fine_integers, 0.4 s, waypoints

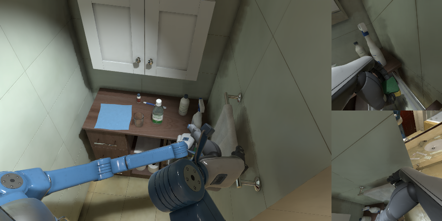R 666 -116 928, 63 63 -46, 54 -78 -33, 136, tips 21 -16 175, 30 148 177, 6 149 178, -18 150 173, -40 147 146. L 949 116 267, 25 -12 -96, -80 -59 -13, 48, tips 22 -29 177, 30 -99 178, 6 -99 178, -18 -95 174, -39 -96 155. Camera 300 -259 1447, 46 47 -75, 77 -64 7
66555,-11566,92813,-22362,-4615,-11603,13630,2126,-1551,17527,2993,14845,17698,563,14915,17795,-1779,14969,17270,-3988,14701,14587,94865,11597,26681,-27667,14188,-4365,4848,2173,-2920,17681,2973,-9880,17827,557,-9916,17812,-1829,-9499,17351,-3886,-9585,15484

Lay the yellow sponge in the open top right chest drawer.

66560,-11614,92825,-22359,-4624,-11614,13630,2119,-1548,17527,2995,14843,17699,560,14914,17796,-1782,14967,17270,-3990,14700,14588,94927,11523,12591,-28285,14329,-3495,3306,2106,-3415,17601,2969,-9644,17768,576,-9723,17758,-1811,-9299,17311,-3877,-9643,15480
